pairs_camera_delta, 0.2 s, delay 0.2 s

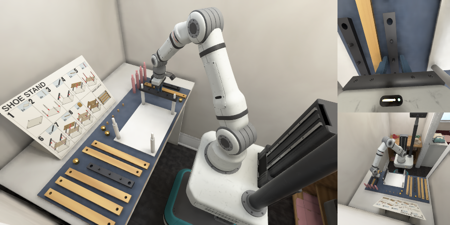R -63 -129 1035, -6 67 74, -37 67 -64, 34. Base. Camera 1572, 6 -67 -74

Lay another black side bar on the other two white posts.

position x=-1 y=+4 z=+6 rotation rx=+0.1 ry=+0.0 rz=+0.0 grip=-19 | base forward=+0 left=+0 turn_left=+0.0
